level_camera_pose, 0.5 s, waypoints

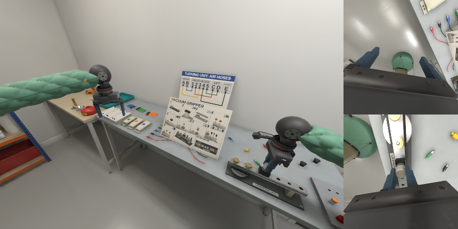R 428 453 329, 0 100 0, 42 0 91, 25. L -328 312 548, 0 100 0, 99 0 16, 110. Base. Camera 571, 0 50 87, 100 0 0
R607613332500600500542500591025 L418578387500600500599500516110 B500500500

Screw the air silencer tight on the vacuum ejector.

R607614332501600500600499502000
